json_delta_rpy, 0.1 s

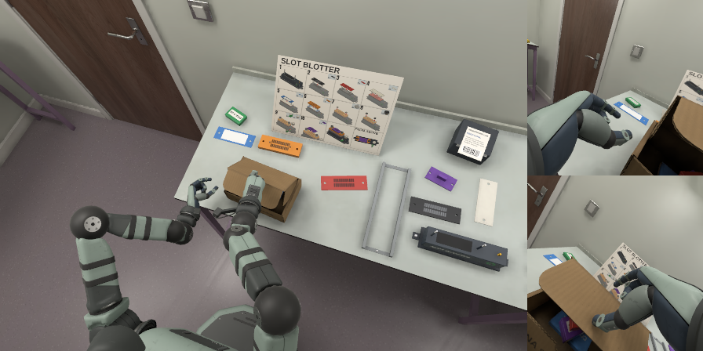R 589 25 189, 39 21 -90, 92 0 40, 39, tips 13 5 104, 13 75 105, 5 37 62, -9 34 55. L 576 183 112, 80 -50 -34, -55 -83 -6, 15, tips 12 -20 105, 13 -58 105, 6 -36 62, -8 -33 55. Base. Camera 243 -245 1184, 35 23 -91, 33 -94 -11

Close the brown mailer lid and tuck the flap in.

{"right": {"position": {"x": 0.2, "y": -0.4, "z": -0.1}, "grip": 0.47}, "left": {"position": {"x": 1.9, "y": 1.5, "z": 0.6}, "rotation": {"roll": 1.9, "pitch": -0.9, "yaw": -1.9}}}
